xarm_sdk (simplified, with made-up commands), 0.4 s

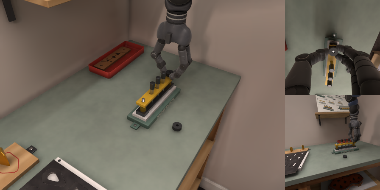R 783 -342 957, 0 0 -100, -92 -38 0, 17, tips 0 -20 176, 15 20 177, -15 19 177. Base. Camera 297 172 1403, 60 -50 -62, -61 -79 4
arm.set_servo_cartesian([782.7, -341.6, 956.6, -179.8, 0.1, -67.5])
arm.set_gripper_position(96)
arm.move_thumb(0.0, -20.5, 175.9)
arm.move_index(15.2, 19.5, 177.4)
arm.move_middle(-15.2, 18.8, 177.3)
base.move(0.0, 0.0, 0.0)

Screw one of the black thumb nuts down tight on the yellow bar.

arm.set_servo_cartesian([782.9, -342.9, 956.3, -179.9, 0.2, -106.2])
arm.set_gripper_position(5)
arm.move_thumb(0.0, 6.6, 163.7)
arm.move_index(15.2, -2.0, 169.2)
arm.move_middle(-15.2, -0.6, 169.0)
base.move(0.0, -0.1, 0.0)
